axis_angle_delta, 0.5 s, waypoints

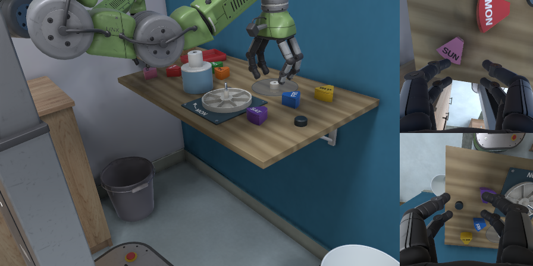R 426 -316 167, 0 0 -100, 0 100 0, 53, tips 18 -35 146, 18 34 147, -18 34 147, -18 -34 147. L 490 312 79, 0 0 -100, 0 -100 0, 53, tips 18 34 146, 18 -35 147, -18 -35 147, -18 35 147. Base. Camera -245 -772 463, 58 65 -49, 71 -70 -9

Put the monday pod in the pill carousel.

right position: -0.1 0.0 0.0; rotation: -0.34 -0.94 -0.04 0.1; gripper: 5.4; thumb: 0.0 0.0 0.0; index: 0.0 0.1 0.0; middle: 0.0 0.1 0.0; ring: 0.0 -0.1 0.0
left position: 0.0 0.0 0.1; rotation: -0.31 -0.95 0.01 0.1; gripper: 5.3; thumb: 0.0 0.0 0.0; index: 0.0 0.0 0.0; middle: 0.0 0.0 0.0; ring: 0.0 0.0 0.0
base: 5.9 -2.8 0.9
